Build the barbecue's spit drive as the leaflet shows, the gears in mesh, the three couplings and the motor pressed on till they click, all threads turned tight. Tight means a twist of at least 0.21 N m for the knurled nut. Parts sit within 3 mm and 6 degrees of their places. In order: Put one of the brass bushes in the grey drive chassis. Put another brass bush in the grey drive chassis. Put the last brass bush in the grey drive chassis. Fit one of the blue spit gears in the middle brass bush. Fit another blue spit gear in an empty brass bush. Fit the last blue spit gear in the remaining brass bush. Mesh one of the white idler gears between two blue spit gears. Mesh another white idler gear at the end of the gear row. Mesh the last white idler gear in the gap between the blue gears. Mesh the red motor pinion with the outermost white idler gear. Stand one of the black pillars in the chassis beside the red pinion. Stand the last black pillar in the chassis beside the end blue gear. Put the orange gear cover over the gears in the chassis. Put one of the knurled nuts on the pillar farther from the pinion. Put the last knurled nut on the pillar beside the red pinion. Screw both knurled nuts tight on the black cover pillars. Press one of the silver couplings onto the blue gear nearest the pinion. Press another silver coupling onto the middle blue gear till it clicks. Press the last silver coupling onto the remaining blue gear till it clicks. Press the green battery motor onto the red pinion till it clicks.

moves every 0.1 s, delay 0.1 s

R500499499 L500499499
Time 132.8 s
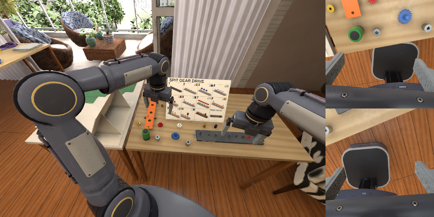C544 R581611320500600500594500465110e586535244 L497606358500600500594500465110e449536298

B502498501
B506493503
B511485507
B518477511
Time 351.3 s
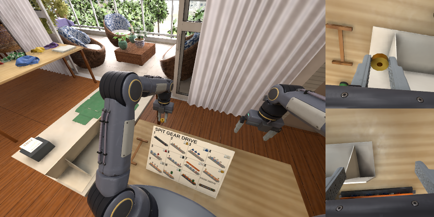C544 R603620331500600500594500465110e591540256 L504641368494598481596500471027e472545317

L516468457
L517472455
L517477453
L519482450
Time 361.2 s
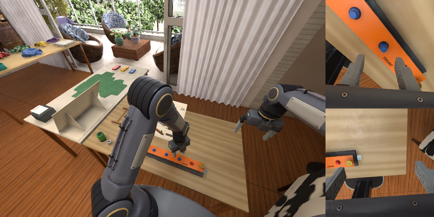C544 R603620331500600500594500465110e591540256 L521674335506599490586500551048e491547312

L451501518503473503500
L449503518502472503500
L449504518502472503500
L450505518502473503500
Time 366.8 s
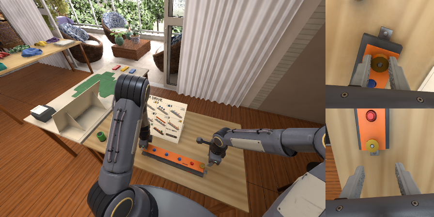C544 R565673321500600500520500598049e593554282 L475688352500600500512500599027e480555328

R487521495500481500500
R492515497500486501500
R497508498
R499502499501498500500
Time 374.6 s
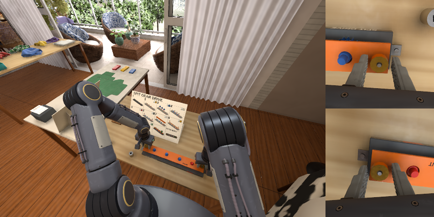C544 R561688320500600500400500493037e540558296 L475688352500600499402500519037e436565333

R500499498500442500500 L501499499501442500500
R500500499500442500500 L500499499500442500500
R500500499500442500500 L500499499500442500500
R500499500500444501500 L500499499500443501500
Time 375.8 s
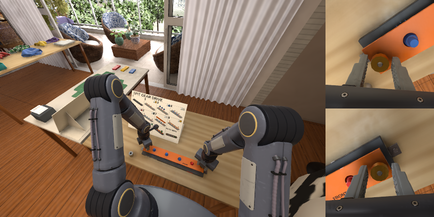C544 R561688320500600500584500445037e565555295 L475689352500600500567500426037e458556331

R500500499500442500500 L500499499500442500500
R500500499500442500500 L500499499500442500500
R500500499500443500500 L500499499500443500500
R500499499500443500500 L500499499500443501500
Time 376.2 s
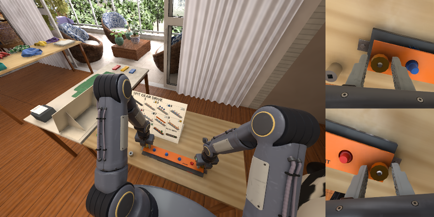C544 R561689320500600500596500526037e574557295 L475688352500600500600500501037e466555330

R500499499500443500500 L500500499500443501500
R500499499500443500500 L500499499501443500500
R500500499500443500500 L500499499501444500500
R500500499500443500500 L500499499500443500500
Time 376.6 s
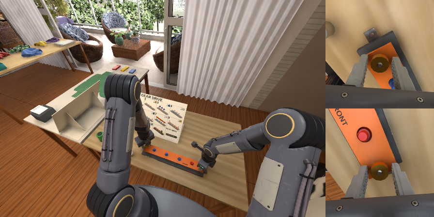C544 R561688320500600500546500589037e583559294 L475688352500600500568500574037e474555329

R500500499500442500500 L500500499500442500500
R500499499500443500500 L500500499500443500500e515502499
R500499499500442500500 L500499499500442500500
R500500499500442500500 L500499499500443500500
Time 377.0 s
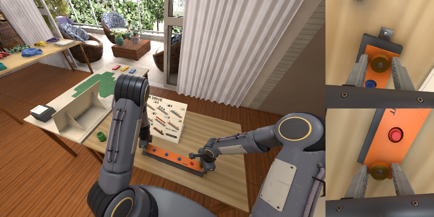C544 R561688320500600500465500594037e592563293 L475689352500600500490500599037e481556328

R500500499500443500500 L500500499500444500500
R500500499500444501500 L500499499501443500500
R500499499500443501500 L500499499501443500500
R500499499500443500500 L500499499500443500500
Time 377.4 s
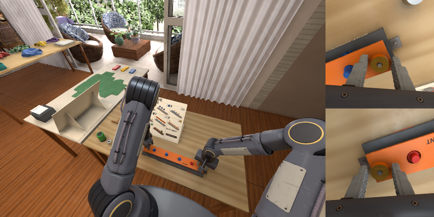C544 R561689320500600499407500537037e599568292 L475689352500600500420500560037e490557326

R500500499500449500500 L500500499500450500500
R499500499500460500500 L500500500500460500500
R499500499501474500500 L500500499500474500500
R499499499501488500500 L500499499500489500500
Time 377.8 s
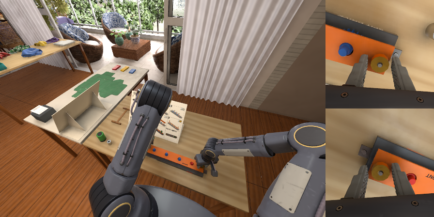C544 R561689320500600500402500479037e602570291 L475689352500600500400500505037e497560325

R500499499500497500500 L499499499
hold
R500500499500501500463 L500500499500501500463
hold
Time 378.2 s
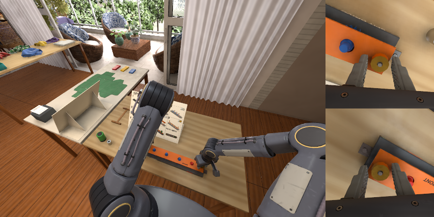C544 R561689320500600500403500477037e603571291 L475689352500600500400500503037e498560325

hold
L499499499
hold
hold
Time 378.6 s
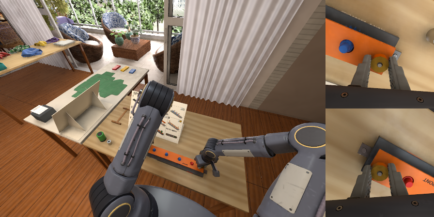C544 R561689320500600500403500477025e603571291 L475689352500600500400500503027e498560325

R500499499500506500500 L500499499500506500500
R500499499500517500500e500500500 L500499499500517500500
R500499499500532500500 L500499499500532500500
R500499499500546500500 L500499499500546500500
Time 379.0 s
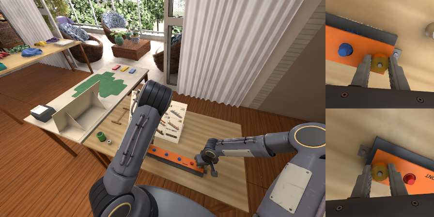C544 R560689320500600500400500501025e602570291 L475689352500600500404500527027e495559325

R500499499500554500500 L500499499500554500500
R501499499500557500500 L500499499500557500500
R501499499500558500500 L500499499500557500500
R501499499500558500500 L500499499500557500500
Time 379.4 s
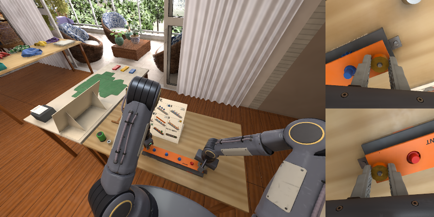C544 R561689320500600500431500572025e596566292 L475689352500600500452500588027e486556327

R501499499500558500500 L500499499500557500500
R501499499500558500500 L500499499500558500500
R501499499500558500500 L500499499500558500500
R501499499500557500500 L500500499500557500500
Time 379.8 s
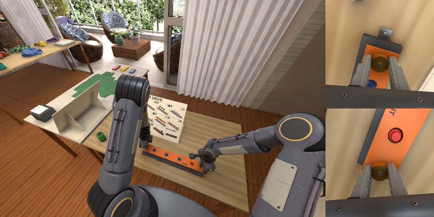C544 R561689320500600500507500600025e588562293 L475689352500600500534500594027e478555328

R501499499500557500500 L500500499500556500500
R501499499500559500500 L500500499499558500500
R501499499500559500500 L500500499499558500500
R501500499499558500500 L500500499500558500500
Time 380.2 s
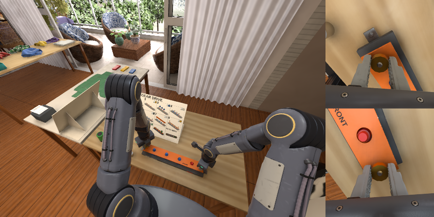C544 R561689320500600501578500562025e579558295 L476689352500600500592500539027e471555330

R501500499500558500500 L500500499500557500500
R501500499500558500500 L500500499500557500500
R501500499500558500500 L500500499500557500500
R501500499500557500500 L500500499500557500500e476504504
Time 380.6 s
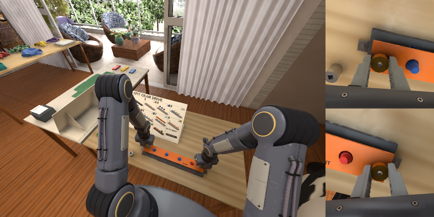C544 R561689320500600500599500484025e570556295 L476689352500600500591500459027e463556331

R501500499500558500500 L500500499500558500500
R501500499500557500500 L500500499500557500500
R501500499500557500500 L500500499500556500500
R501500499500558500500 L500500499500557500500
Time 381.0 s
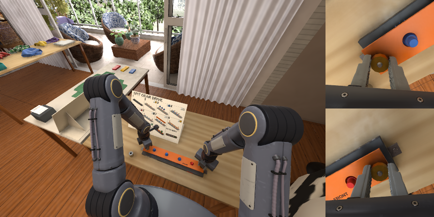C544 R561689320500600500554500416025e562556296 L476689352500600500531500405027e454558332

R501500499500558500500 L500500499500557500500
R500500499500557500500 L500500499500558500500
R500500499500556500500e483502501 L500500499500557500500
R500500499500558500500 L500500499500557500500
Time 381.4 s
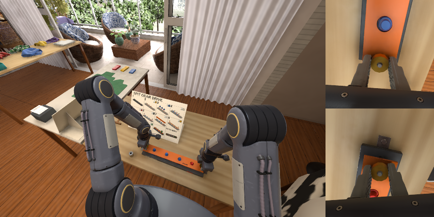C544 R561689320500600500474500403025e554556296 L476689352500600500450500413027e445560332

R501500499500557500500 L500500499500557500500
R501500499500557500500 L500500499500557500500
R501500499500557500500 L500500499500558500500
R501500499500557500500 L500500499500557500500
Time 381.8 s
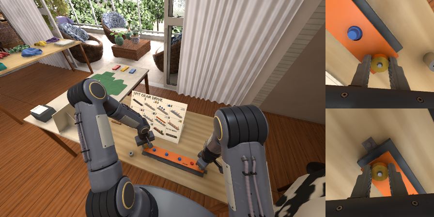C544 R561689320500600500411500454025e545557296 L476689352500600500402500479027e438564333

R501500499500557500500 L500500499500557500500
R501500499500557500500e476508500 L500500499500557500500
R501500499500550500500 L500500499500551500500
R501500499500539500500 L500500499500539500500
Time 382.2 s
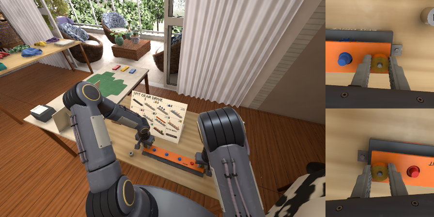C544 R561689320500600500405500532025e535560296 L476689352500600500417500555027e433567333

R501500499500525500500 L500500499500525500500
R501500499500512500500 L500500499500512500500
hold
hold
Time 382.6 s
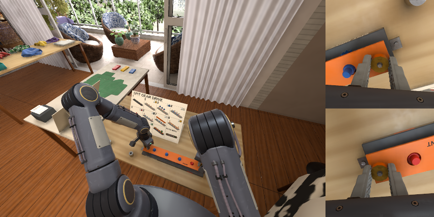C544 R561689320500600500415500553025e532562296 L476689352500600500432500573027e432568333

R501500499500499500512 L500500499500499500510
hold
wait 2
L500499499500500500500
hold
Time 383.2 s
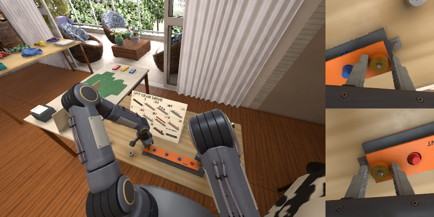C544 R561689320500600500415500553037e532562296 L475689352500600500431500572037e432568333

R500499498500498500500 L501499498500498500500
R500499499500488500500 L501499498500489500500
R500499499500476500500 L501499499500476500500
R501500499500461500500 L501499499500461500500
